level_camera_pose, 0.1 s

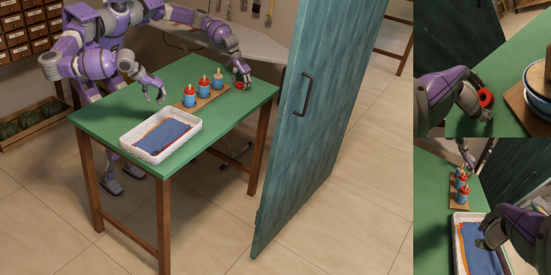R -175 901 1411, 0 100 0, 96 0 29, 21, tips 15 29 124, 21 64 125, 4 65 125, -13 65 122. L 226 1033 1799, 0 100 0, -72 0 69, 60, tips 15 -9 124, 24 -85 126, 6 -84 125, -10 -40 66. Base. Camera 1853, 3 61 79, 100 -5 0
R456725603500600500596500529021t500500500i500500500m500500500r500500500 L557758700500600500428500569060t500500500i500500500m500500500r500500500 B500500500

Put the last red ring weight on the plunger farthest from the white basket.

Rt500499500 L557758700500600500428500569051t500495500i500504500m500505500r500499499
